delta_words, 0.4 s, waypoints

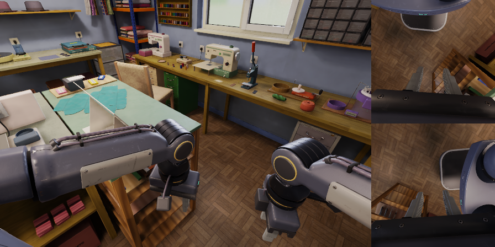R 197 452 220, 0 100 0, -24 0 -97, 40. L -26 452 276, 0 100 1, -97 0 25, 40. Base. Head 14 34. Camera 594, 0 57 82, 100 0 0

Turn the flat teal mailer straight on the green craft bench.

R right 0 L right 0 B582474555
